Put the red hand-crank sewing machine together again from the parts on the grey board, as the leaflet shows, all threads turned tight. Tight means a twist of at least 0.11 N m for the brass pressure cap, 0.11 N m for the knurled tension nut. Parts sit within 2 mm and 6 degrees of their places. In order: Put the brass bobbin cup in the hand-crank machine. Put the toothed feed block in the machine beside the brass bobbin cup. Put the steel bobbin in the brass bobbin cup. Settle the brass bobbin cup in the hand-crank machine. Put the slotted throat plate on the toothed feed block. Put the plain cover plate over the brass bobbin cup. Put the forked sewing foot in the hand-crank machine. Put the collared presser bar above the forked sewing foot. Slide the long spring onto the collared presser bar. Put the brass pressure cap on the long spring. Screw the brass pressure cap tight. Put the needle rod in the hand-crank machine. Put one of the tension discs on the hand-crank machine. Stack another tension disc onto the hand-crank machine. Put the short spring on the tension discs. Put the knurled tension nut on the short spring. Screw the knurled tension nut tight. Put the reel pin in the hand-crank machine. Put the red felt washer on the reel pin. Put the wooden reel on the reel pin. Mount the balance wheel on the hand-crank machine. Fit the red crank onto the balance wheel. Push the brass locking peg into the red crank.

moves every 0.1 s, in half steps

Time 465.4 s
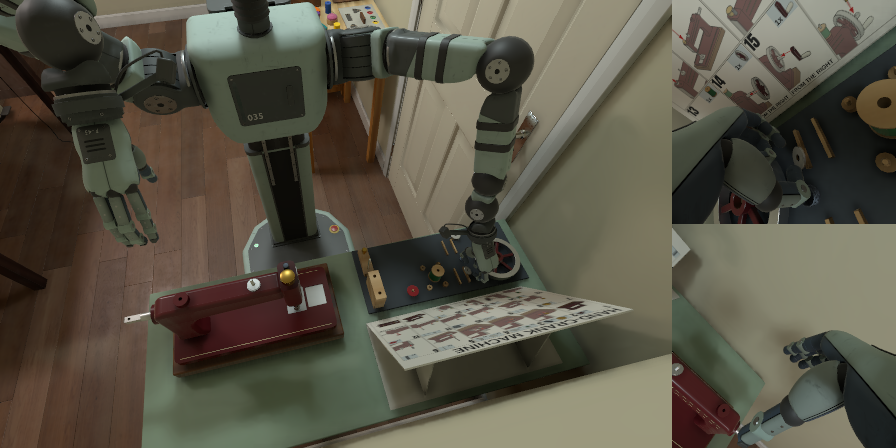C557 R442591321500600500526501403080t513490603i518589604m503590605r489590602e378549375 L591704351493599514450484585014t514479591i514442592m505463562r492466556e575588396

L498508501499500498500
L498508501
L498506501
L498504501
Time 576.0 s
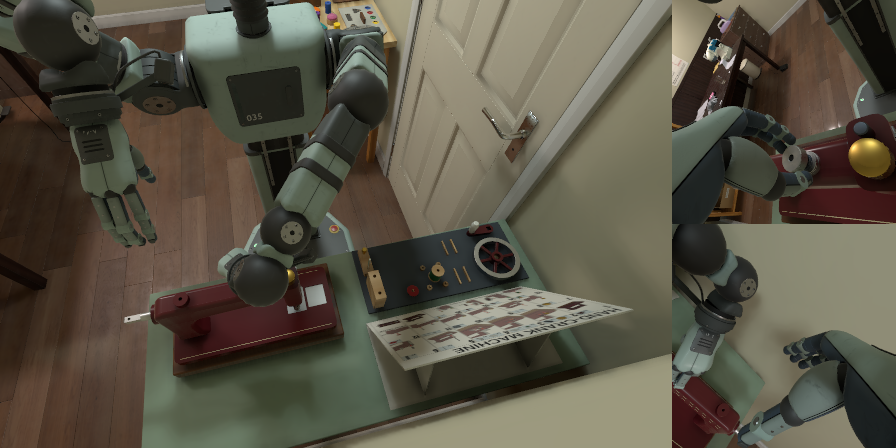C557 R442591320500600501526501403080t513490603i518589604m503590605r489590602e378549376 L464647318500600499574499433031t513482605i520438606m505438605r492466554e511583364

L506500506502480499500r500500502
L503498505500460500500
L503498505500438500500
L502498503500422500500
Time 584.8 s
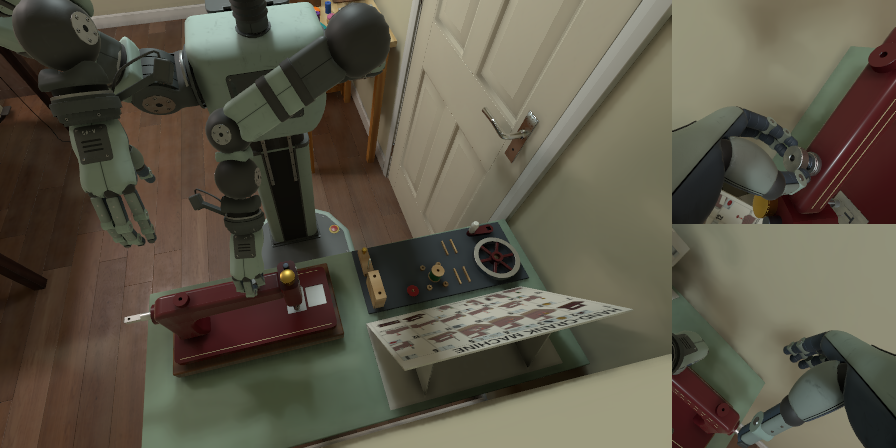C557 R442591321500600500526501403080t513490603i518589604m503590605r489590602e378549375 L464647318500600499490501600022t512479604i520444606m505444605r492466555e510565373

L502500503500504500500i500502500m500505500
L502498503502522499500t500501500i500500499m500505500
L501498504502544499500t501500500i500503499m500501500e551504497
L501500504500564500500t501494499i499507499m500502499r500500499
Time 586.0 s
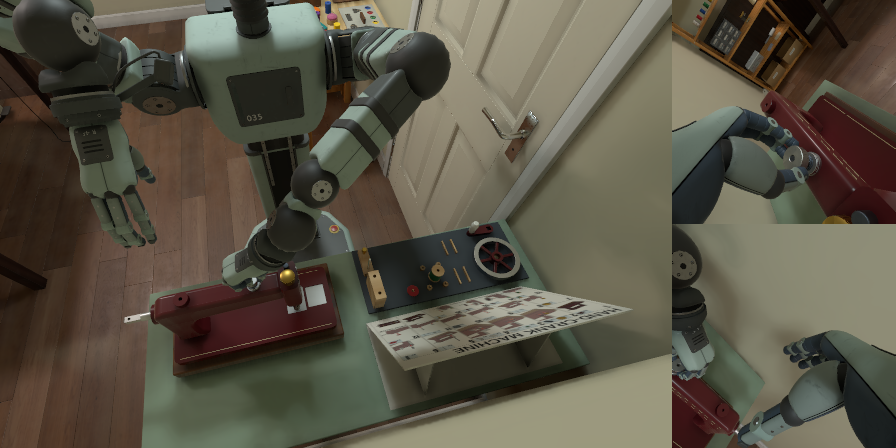C557 R442591320500600501526501403080t513490603i518589604m503590605r489590602e378549376 L463647318501600500599499510018t512477604i520446606m505447605r492466550e532573371

L503498505500588500500r500499498
L503498505500586500500
L503498505502584499500
L503498505502572499500t503488497r500499499
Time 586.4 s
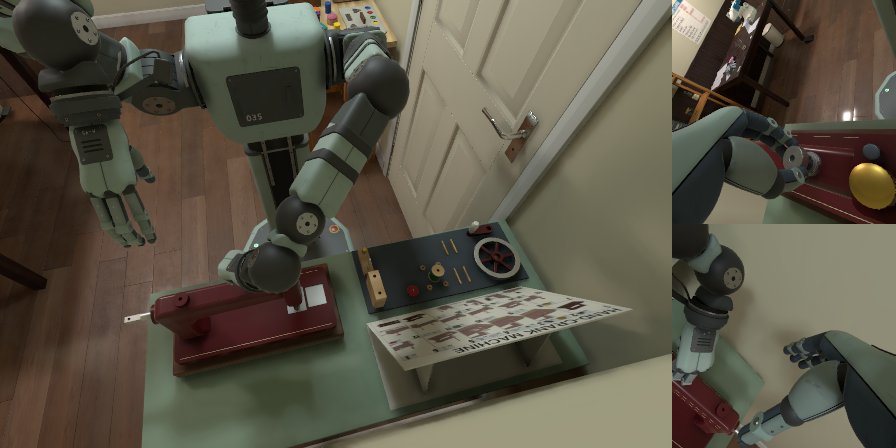C557 R442591320500600500526500403080t513490603i518589604m503590605r489590602e378549376 L463647318501600500586499449018t512477604i520446606m505447605r492465548e518579366

L505498504500554500500
L505498504500530500500
Lr500499499
hold
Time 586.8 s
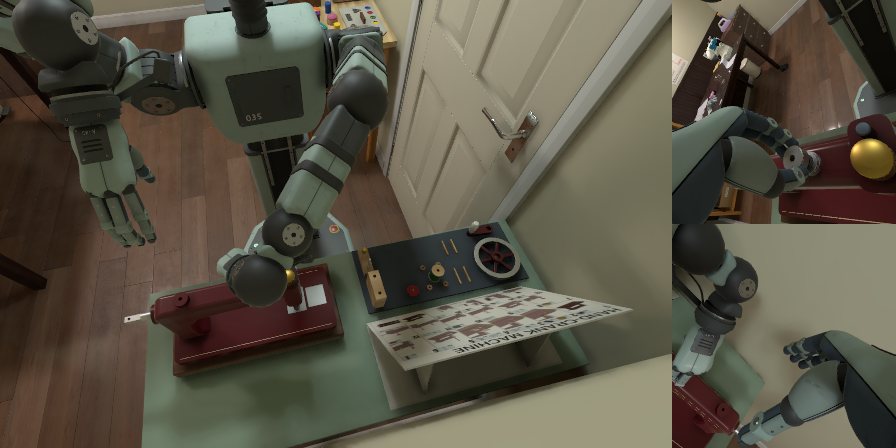C557 R442591321500600500526501403080t513490603i518589604m503590605r489590602e378549376 L463647318501600500574499433018t512477604i520446606m505447605r492464547e511583364

hold
L502498503500500500500
hold
hold
hold
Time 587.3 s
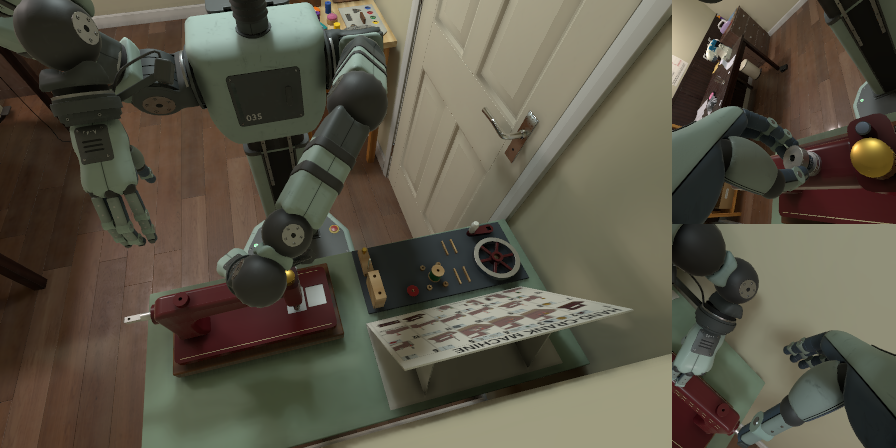C557 R442591320500600501526501403080t513490603i518589604m503590605r489590602e378549376 L463647318501600500573499432018t513477604i520446606m505447605r492464547e511583364

L502498503500500500500
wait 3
Lm500505499
Lt501494499i499505499m500502500
Lt500501500i500499500m500500499
Lm500499499
Lt500501500i500499500
Lm500499500
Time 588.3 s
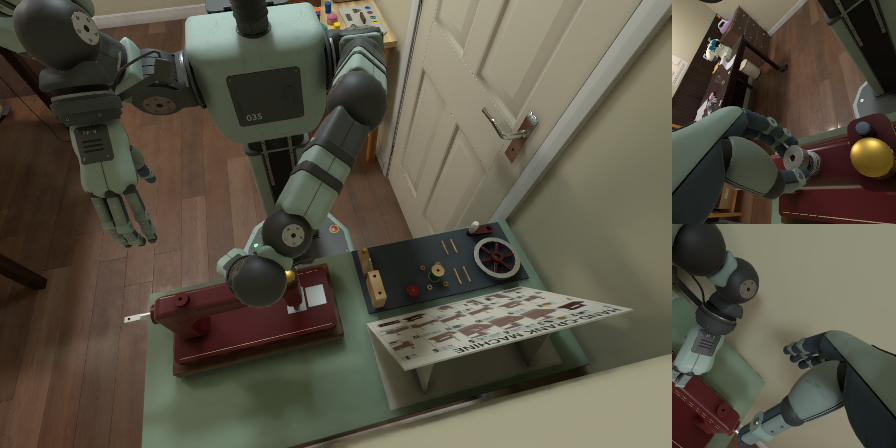C557 R442591320500600501526501403080t513490603i518589604m503590605r489590602e378549375 L463647318501600500573499432022t512479604i520444606m505445605r492464547e511583364

Lt500502500i500499500m500499500
Lt500505500i500494499m500494500r500500501
Li500493499m500493500r500501504
Lt500503500i500496499m500495500
Li500499500r500501504
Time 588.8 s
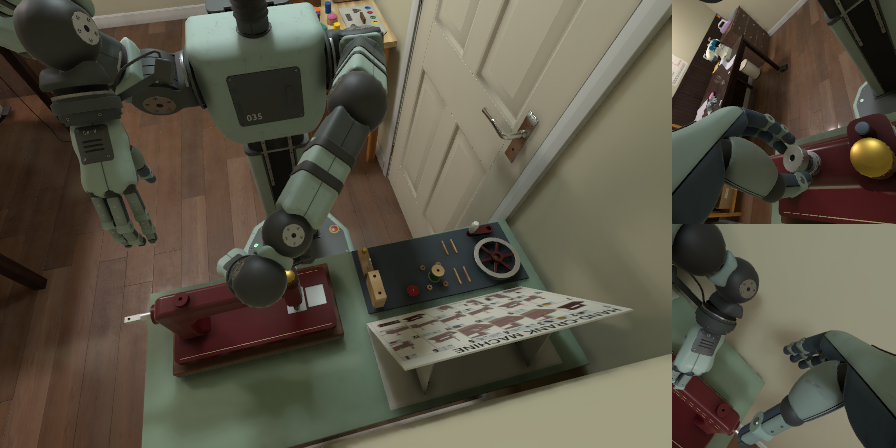C557 R442591320500600501526501403080t513490603i518589604m503590605r489590602e378549376 L463647318501600500573499432032t512483604i520438605m505439605r492465550e511583364

L503500505r500501504
L506500506500498500500r500501504
L507498503500484500500t500499500
L504498502500462500500
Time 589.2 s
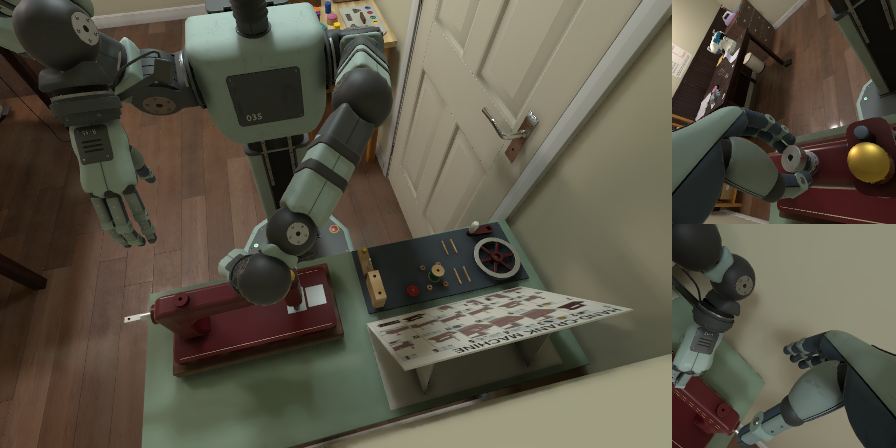C557 R442591320500600501526501403080t513490603i518589604m503590605r489590602e378549376 L464647318501600500580499439032t512483604i520439605m505439605r492466555e513582364

L503498505500442500500r500500501
L503496505498426501500
L502496503497416499500
L501496504500414500500
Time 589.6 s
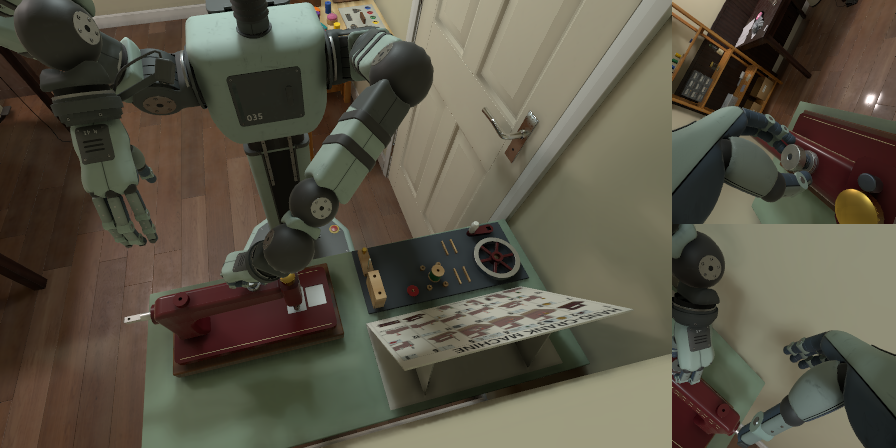C557 R442591321500600501526501403080t513490603i518589604m503590605r489590602e378549376 L464647318501600500600499493031t512482604i520439605m505439605r492466555e526575368

L499498503500414500500
L501498502497414499500e535484517
L501498502497414499500
L501498502498414501500
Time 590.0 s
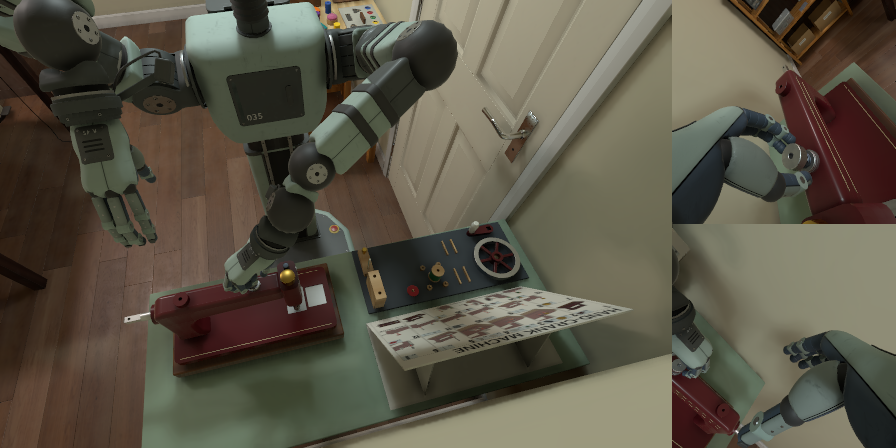C557 R442591321500600501526501403080t513490603i518589604m503590605r489590602e378549375 L464647318501600500583499556031t512482604i520439605m505439605r492466555e534570373

L501498502498412501500
L499498503500412500500
L498500501500414500500
L498498501499414498500
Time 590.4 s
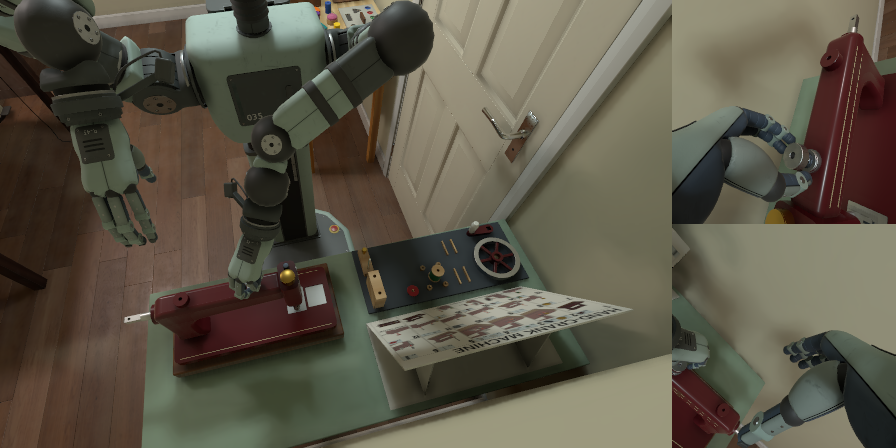C557 R442591321500600500526501403080t513490603i518589604m503590605r489590602e378549375 L464647319501600500530500595031t512482604i520439605m505439605r492466555e525565374

L501498502499424498500e423498496
L501500502498438501500
L501500502498458501500
L502498503500482500500
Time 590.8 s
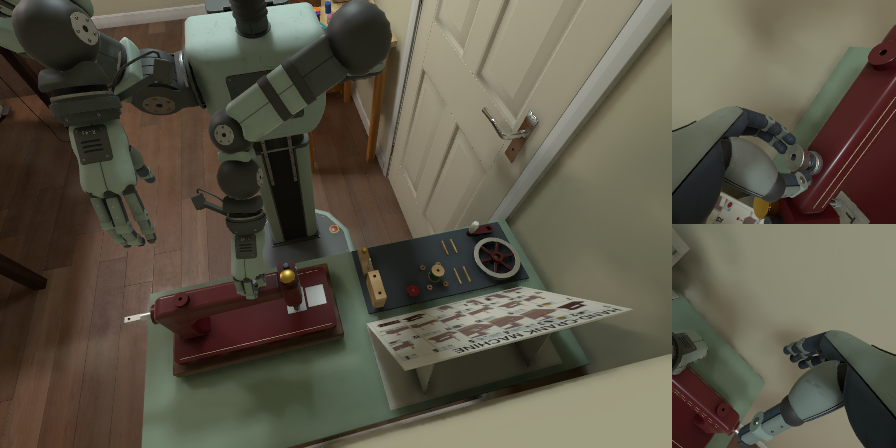C557 R442591320500600501526501403080t513490603i518589604m503590605r489590602e378549375 L464647318500600499491501600031t512482604i520439605m505439605r492466555e511564374

L502498503
hold
hold
L499500503t500497500i500504500m500503500
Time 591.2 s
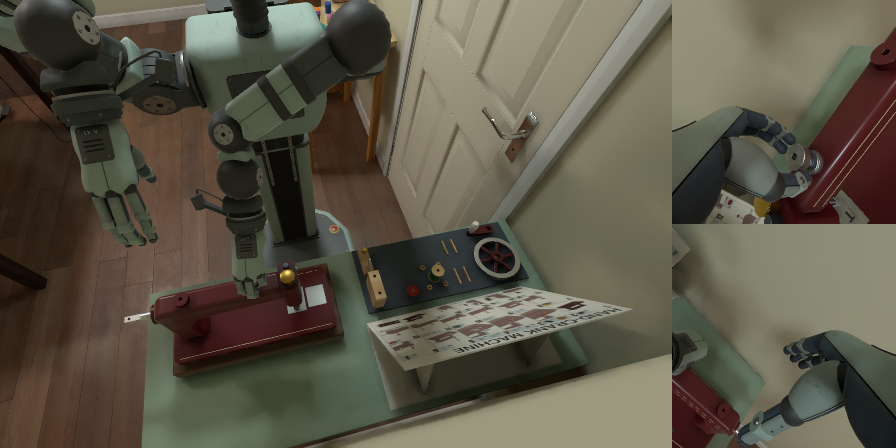C557 R442591321500600501526501403080t513490603i518589604m503590605r489590602e378549375 L464647318500600500490500600031t512482604i520439605m505439605r492466555e510564374

L498500501t500496500i500505500m500504500
L498500501i500505500
Lt500496500i500505500m500504500
Lt500501500i500505500m500504500
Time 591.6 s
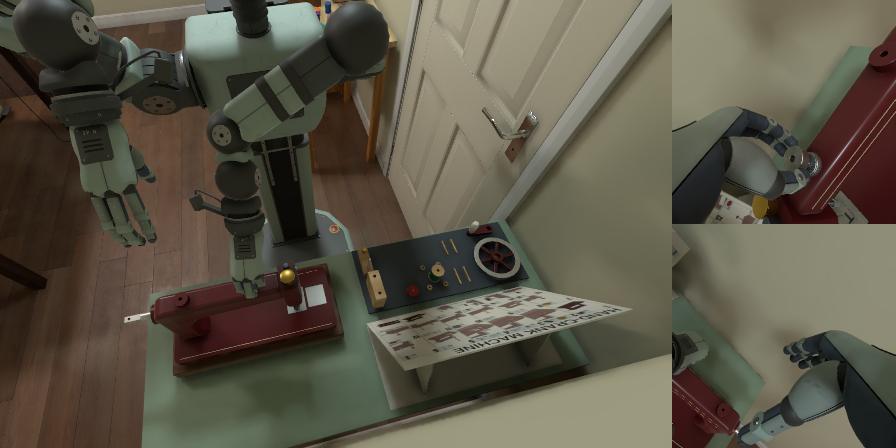C557 R442591321500600500526501403080t513490603i518589604m503590605r489590602e378549375 L464647318500600500490500600022t512479604i520445605m505444605r492466555e510565374

Li500505500
L502498503500514500500i500501500m500504501
L502498503500536500500m500504500
L502498503500558500500i500499499m500504500
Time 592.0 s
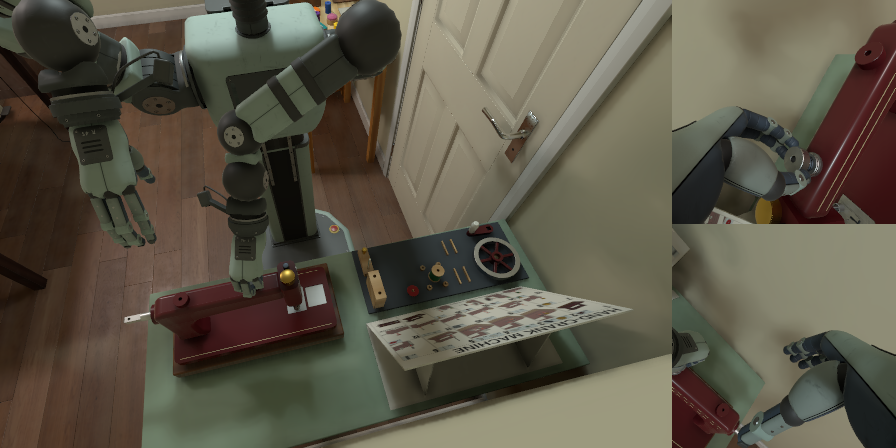C557 R442591320500600501526501403080t513490603i518589604m503590605r489590602e378549375 L464647318501600500509500600021t512480604i520445606m505447605r492466555e514564374

L502500506500574500500t501496500i499505499m500501499
L499500506501584502500t501491498i499507498m500502498r500500498
L499498506501586502500t501487497i499510498m500504498
L501498504500588500500t501487497m500506498r500500497
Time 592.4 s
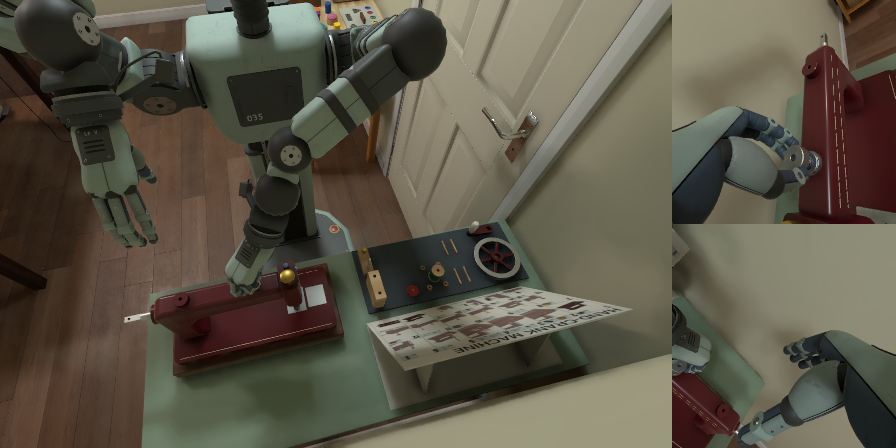C557 R442591320500600501526501403080t513490603i518589604m503590605r489590602e378549376 L464647318501600500566500575018t512477604i521445606m505447605r492466554e529566374

L501498504500588500500i498510497e533532488
L502498506501588502500r500500498
L502498506501588502500r500500498
L503498505500588500500t503489497r500500498
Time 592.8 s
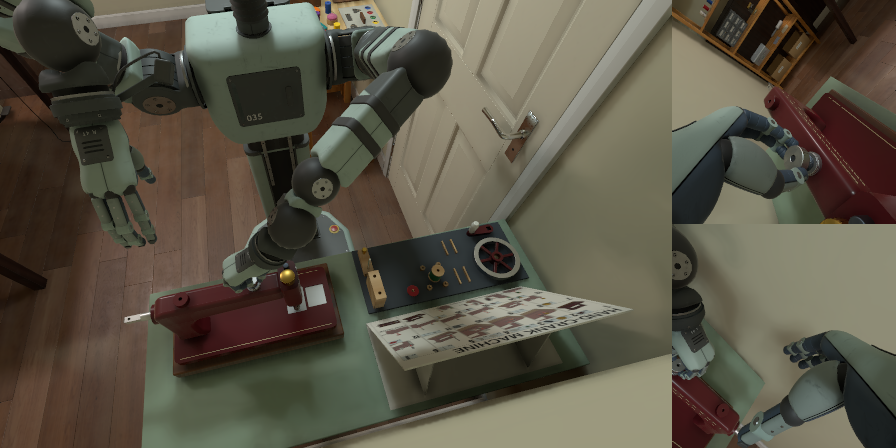C557 R442591320500600501526501403080t513490603i518589604m503590605r489590602e378549376 L463647318500600500599500517018t511477604i520446606m505447605r492466551e532572371

L503498505502586499500r500500498
L503500505502586499500
L505500504500588500500r500500498
L505498504500578500500
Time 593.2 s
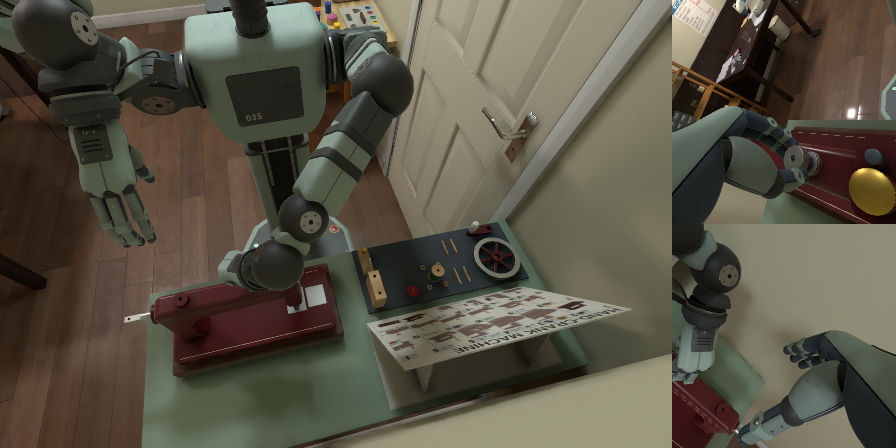C557 R441591320500600500526500403080t513490603i518589604m503590605r489590602e378549376 L463647318500600500588500453018t512477604i520446606m505447605r492466549e520578366

L505498504500562500500
L505498504499540498500t503489497r500499499
L507498503499516498500
hold
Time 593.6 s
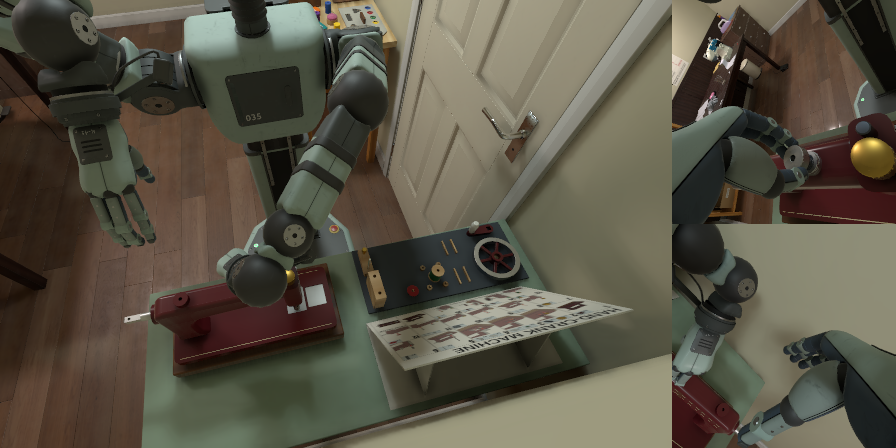C557 R442591321500600500526500403080t513490603i518589604m503590605r489590602e378549376 L463647318500600499573500432018t512477604i520446606m505447605r492465548e512583364

hold
L503498505500500500500m500506497r500499499
hold
L504498502
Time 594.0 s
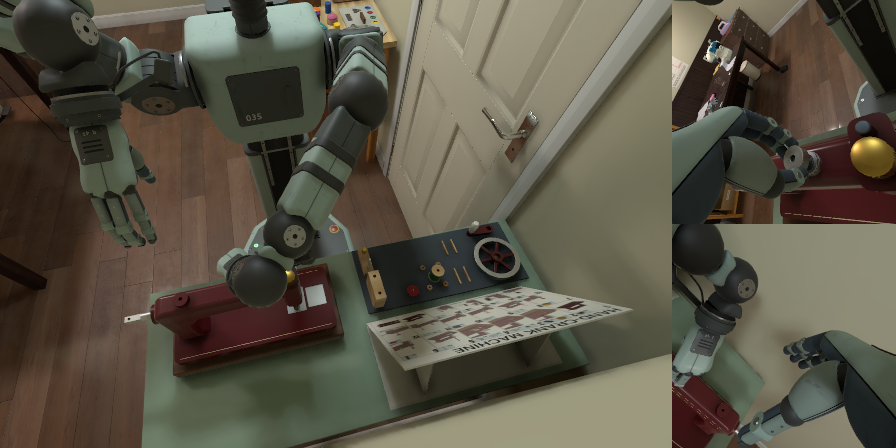C557 R442591320500600501526501403080t513490603i518589604m503590605r489590602e379549375 L463647318500600499573500431018t512477604i520446606m505447605r492464547e511583364

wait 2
Lt502494499i499505499m500503499
Lt500499500i500501500m500501500
Lt500501500i500499500m500499500
hold
